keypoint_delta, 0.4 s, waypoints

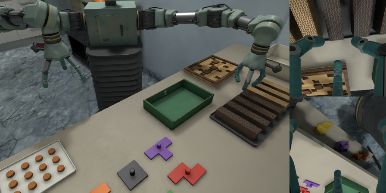R -335 392 645, 0 100 0, 64 0 77, 142, tips 0 -82 146, 71 41 146, -71 41 147. L 446 449 669, 0 100 0, -50 0 -86, 55, tips 0 36 146, 31 -18 147, -31 -18 146. Base. Camera 1364, 0 61 79, 100 1 0

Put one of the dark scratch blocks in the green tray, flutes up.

R501500500500500500500500500t500500500i500500500m500500500 L501501500498500496503500504t500500500i500500500m500500500 B482575375
